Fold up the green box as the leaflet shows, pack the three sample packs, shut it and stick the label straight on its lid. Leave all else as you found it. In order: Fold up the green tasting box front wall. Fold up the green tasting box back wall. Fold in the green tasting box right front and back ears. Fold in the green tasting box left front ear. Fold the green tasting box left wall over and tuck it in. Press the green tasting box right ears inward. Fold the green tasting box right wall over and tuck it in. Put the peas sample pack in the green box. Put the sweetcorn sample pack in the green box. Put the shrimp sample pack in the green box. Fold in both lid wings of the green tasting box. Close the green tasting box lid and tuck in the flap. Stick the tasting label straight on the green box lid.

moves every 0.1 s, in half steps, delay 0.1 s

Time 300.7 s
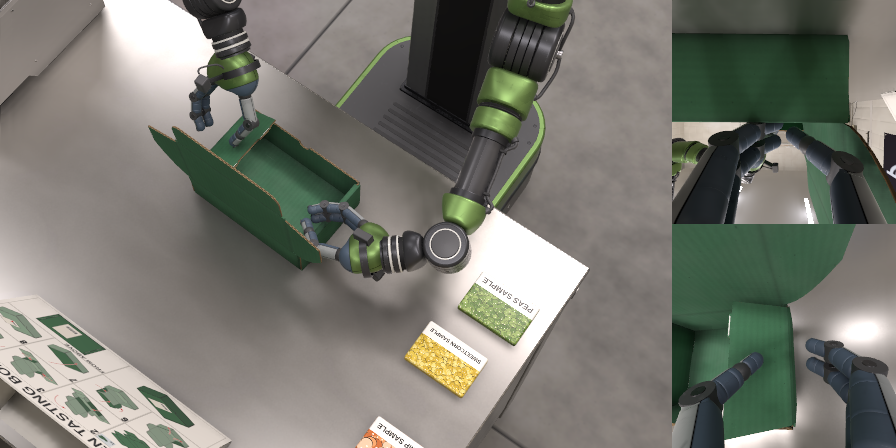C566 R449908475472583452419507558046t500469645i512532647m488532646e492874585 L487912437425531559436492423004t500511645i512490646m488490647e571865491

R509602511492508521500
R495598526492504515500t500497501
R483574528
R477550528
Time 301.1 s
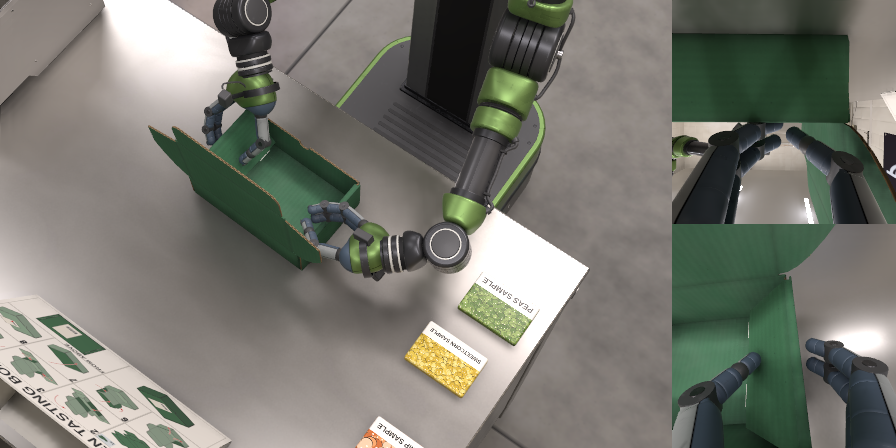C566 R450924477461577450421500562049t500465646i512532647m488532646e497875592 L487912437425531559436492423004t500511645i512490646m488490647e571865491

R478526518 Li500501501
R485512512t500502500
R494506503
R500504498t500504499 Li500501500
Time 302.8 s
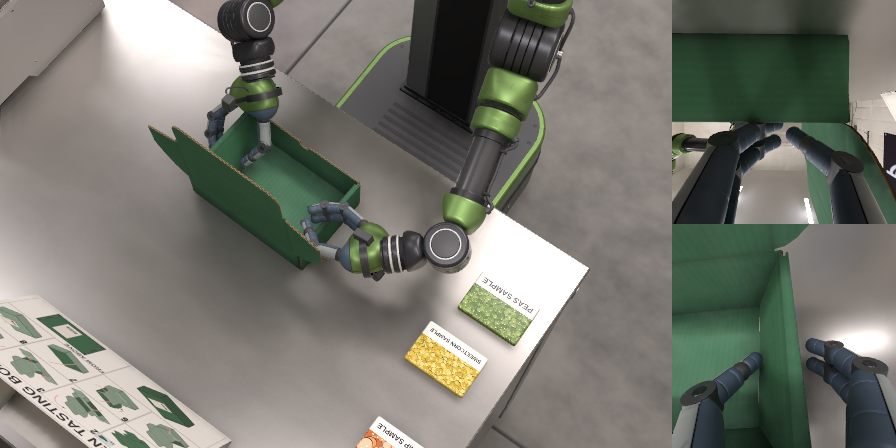C566 R451928478460576449421500561046t500468646i512532647m488532646e497875593 L487912437425531559436492423004t500511645i512490646m488490647e571865491

hold
hold
R500502496i500496500m500496500 L504518502t500496500i500505500m500505500
R502502496i500495500m500495500 L504516500498502502500i500506500
R504502496498500502500 L504510498498500500500t500496501m500505500
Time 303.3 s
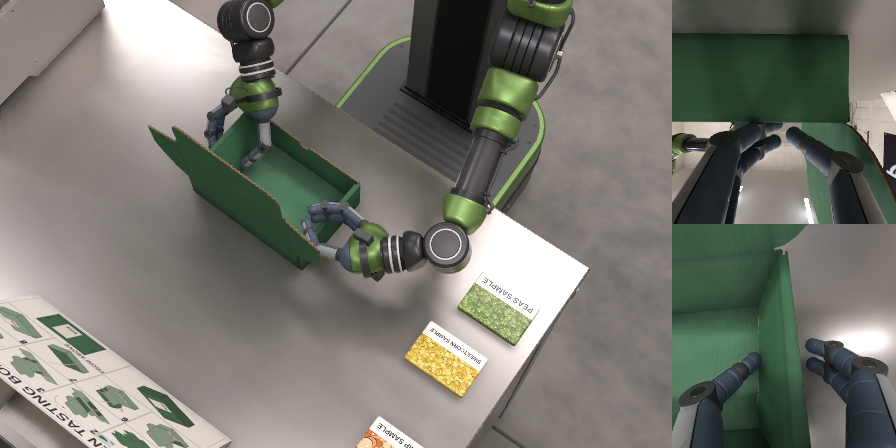C566 R451928478460576449421500562047t500467646i512531647m488531646e497875593 L487912437425531559436492423003t500510645i512490647m488491647e571865491

R506502497i500495500m500495500 L502498500t500498499i500505498m500502499
Rt500504499i500498499m500498499 L484468516496500504500t500490495i500512495m500508496
R506500499t500512497i500493498m500493498 L462438536491500507500t500482490i500519491m500515493
Rt500521494i500487496m500487496 L433434563t500477486i500521489m500519490
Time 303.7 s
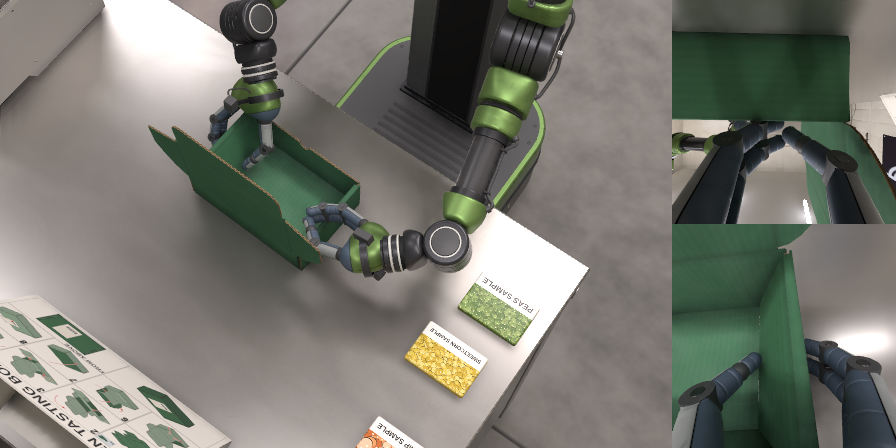C566 R452929477460576449421500561041t500467645i512526646m488526646e498875593 L487912437425532558437493423000t500506645i512494647m488496646e572866493

Rt500524492i500482495m500483495 L414454585498500502500t500485492i500513494m500513494
Rt500516494i500485495 L399478597504500498500t500492496i500507497m500508497
Rt500511498i500489498m500489498 L392496599506500497500t500499499i500502499m500502499
Rt500506500i500493499m500494499 L389508592506500497500t500503501i500499500m500499500
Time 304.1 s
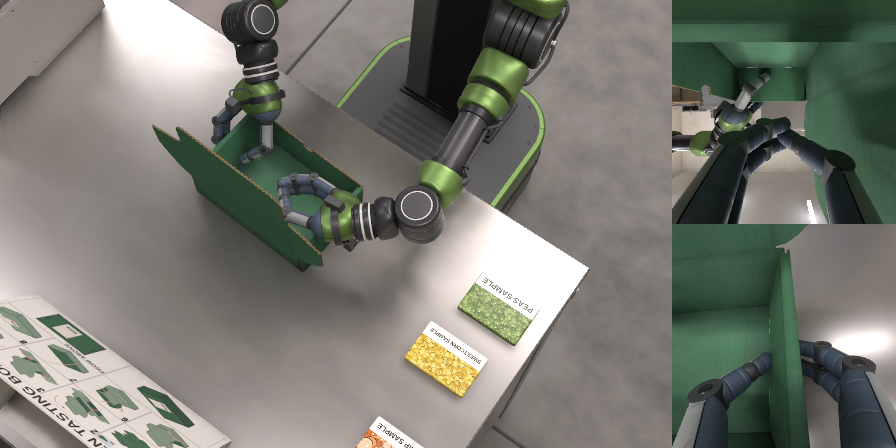C566 R452929477460576449421500562021t500481642i512519644m488518644e498875594 L474903449425532558437490423000t500502643i512498645m488498645e571869502

Rt500502501i500496500m500496500 L388518588506500501500i500499500m500499500
Rt500500501i500498500m500498500 L386526584506500505500
Rt500499501i500499500m500499500 L393534579507500507500
Rt500498501i500501500m500501500 L425532556505500507500
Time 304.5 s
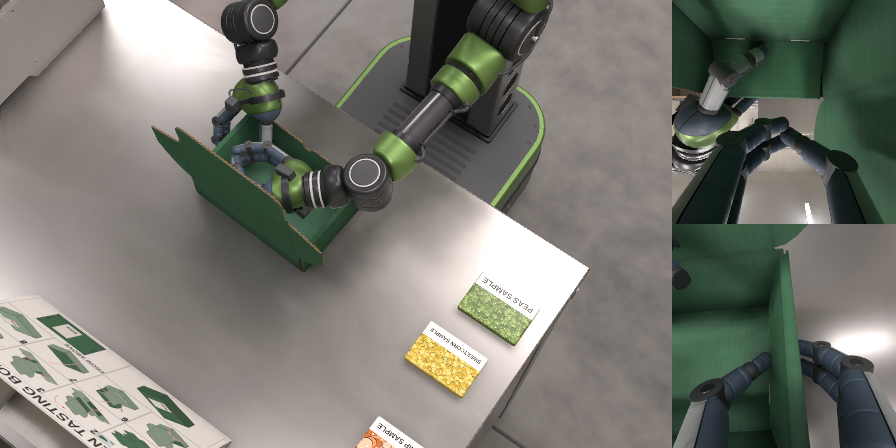C566 R452929477460576449421500562022t500479644i512519646m488519646e498875594 L454906463425530559436493423000t500505644i512496646m488496646e565869505

Rt500500501i500498500m500499500 L462526530504498504500
Ri500499500 L493524509
Rt500500501m500500501 L506524501
L511528495
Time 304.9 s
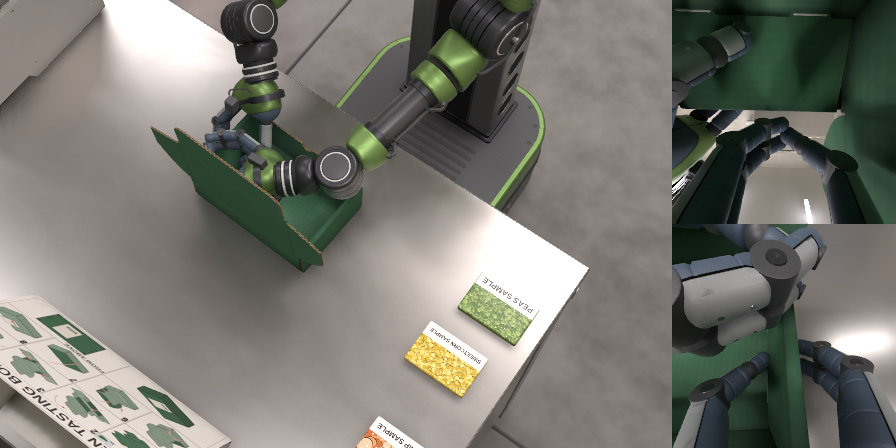C566 R452929477460576448421500561025t500477645i512519646m488519646e498875594 L445911470424526560437494423000t500505644i512496646m488496646e559867504

Ri500499500 L509530495
Rt500500499i500499500 L508532497
Ri500500501 L508536497498500498500i500501500
L508536497
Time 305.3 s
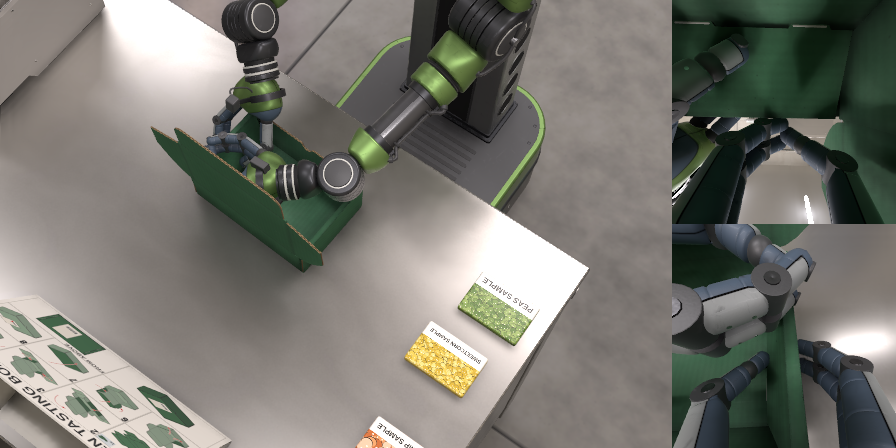C566 R452928477460576448421500562027t500476646i512520646m488520647e498874594 L445912470424525560437493423000t500505644i512496646m488496646e558866503

hold
hold
Ri500500499 Lm500501500
Rt500501500 Li500502500
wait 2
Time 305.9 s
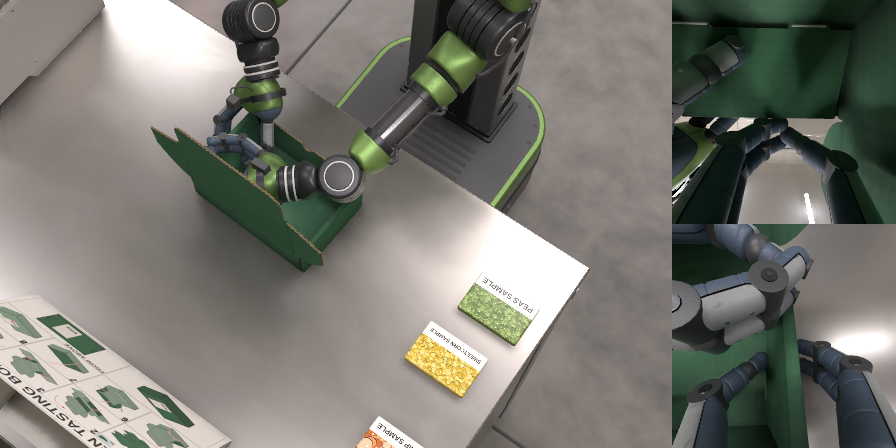C566 R452928477460575448421500562027t500475645i512520647m488520647e498875593 L445912470424523560437493423000t500505644i512496646m488497646e557865502

hold
hold
R496504496
Lt500499500
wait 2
R499502494t500507498i500496499m500496498 L510530499
R499502494500502500500t500516495i500489497m500490496 L510524497
Rt500524491i500483494m500483494 L510520497
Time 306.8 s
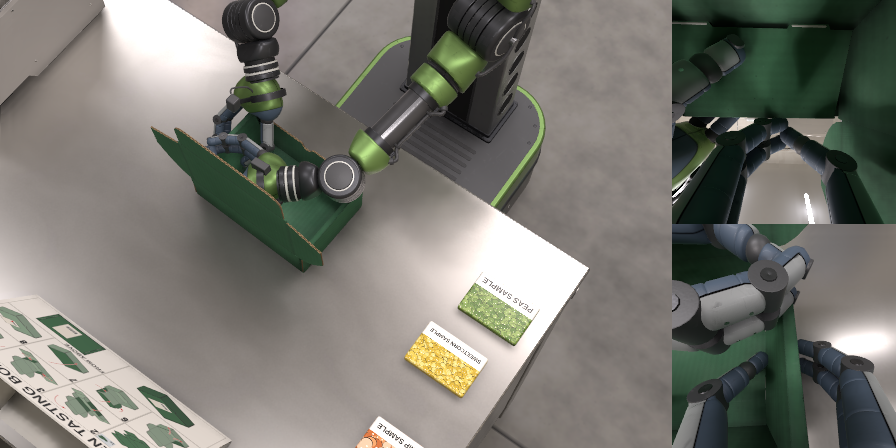C566 R452928477460576448421500562027t500475645i512520646m488520647e498875593 L445912470424524560437493423000t500504644i512496646m488497646e557865502

R496502498t500522490i500481493m500481493 L508514497
R494500501t500522491i500481493m500481493 L508512499i500502499
R492500503
R491500505
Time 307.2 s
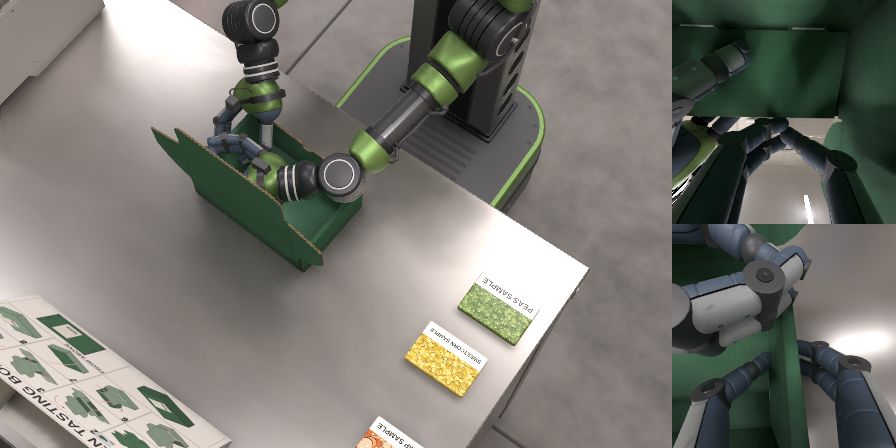C566 R452929477459576449422500562020t500480644i512517646m488517646e498875594 L446912470424525560437493423000t500505644i512496646m488497646e558866503

R491500505
L508512499
R492502503
hold
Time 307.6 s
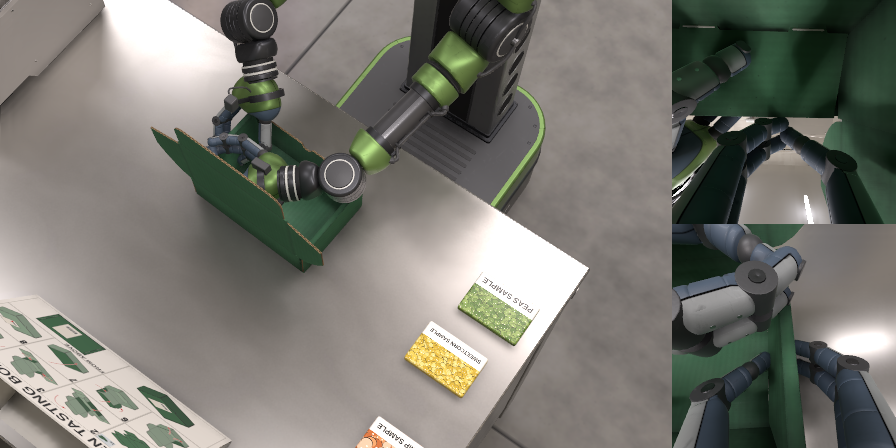C566 R452929477460576448421500562019t500479644i512516645m488515645e498875594 L446912469424525560437493423000t500505644i512496646m488497646e558866503

Rt500523490m500485494
Lt500499500m500502499
R494500503
hold
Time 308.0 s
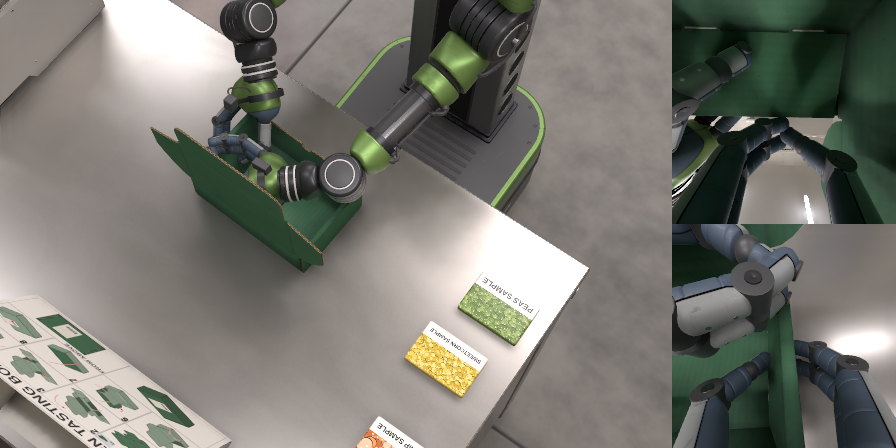C566 R451929477460576448421501562019t500479644i512515645m488515645e498875594 L446912469424525560437493423000t500505644i512497646m488497646e558866503

hold
hold
L506506501
L504502500
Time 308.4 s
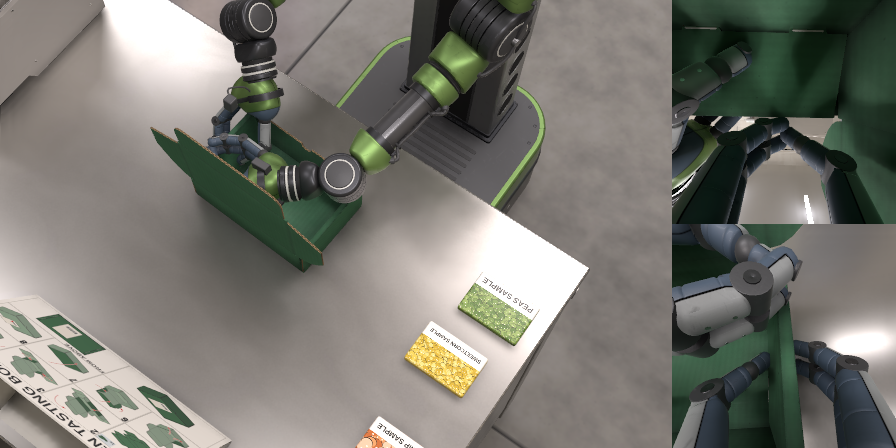C566 R451929477460576448421501562019t500479644i512515645m488515645e498875594 L446912469424525560437493423000t500505644i512497646m488497646e558866503

L504498500
L502496500
Lm500501500
R500500502t500519492i500484493m500485494 L502498502
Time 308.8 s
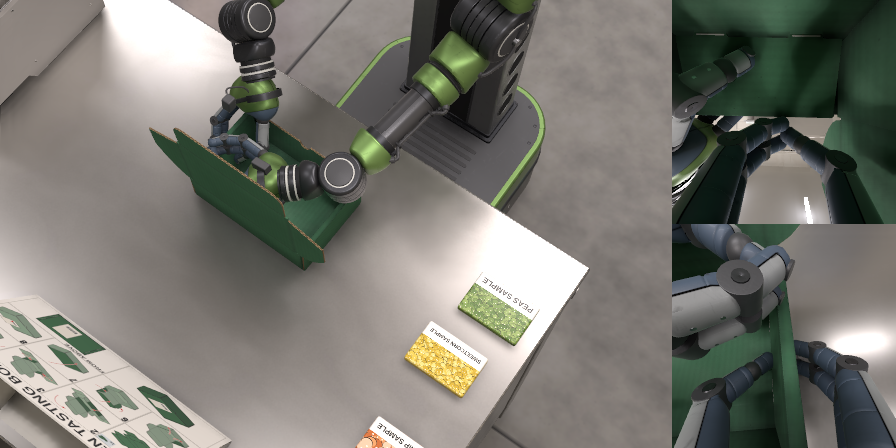C566 R451929478459576449422500562014t500483643i512514645m488515645e498875594 L446911469424526560437493423000t500505644i512497646m488497646e559867504

Rt500516494i500485494
Rt500510497i500489496m500490496
hold
hold
Rt500511496m500489496
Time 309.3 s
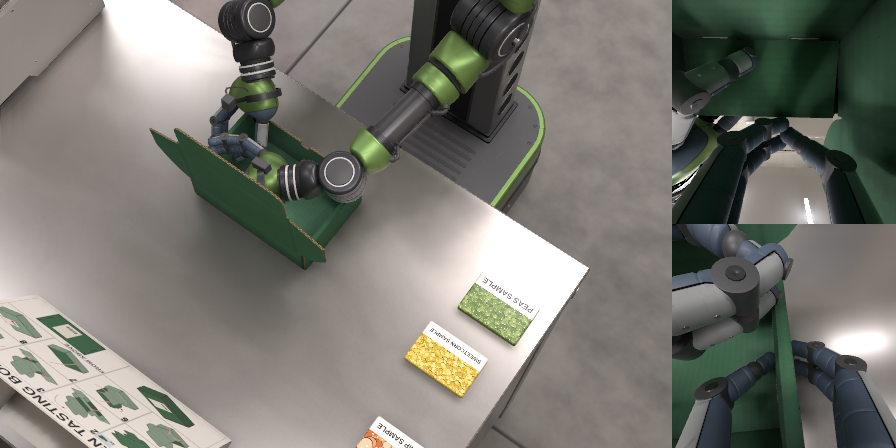C566 R450929478459576449422500562011t500484643i512513645m488513645e498875594 L446911469424526560437493423000t500505644i512497646m488497646e559867504

hold
R504498504
R506496505
hold
Rt500513496i500487495m500488496
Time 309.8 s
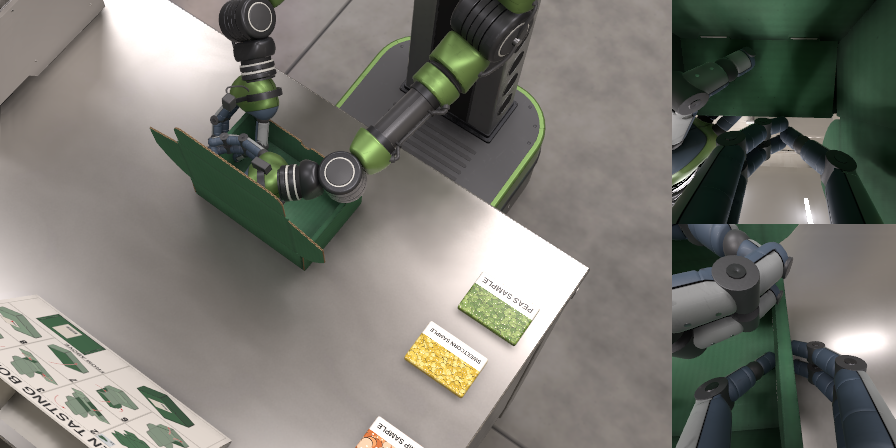C566 R451929478459576449422500562011t500484643i512513645m488513645e498875594 L446911469424526560437493423000t500505644i512496646m488497646e559867504

Rt500515494i500485494m500486495
Rt500517493i500483493m500484494
Rt500518492i500482492m500483493
Rt500519491
R502498502496500498500i500482492 L499496506
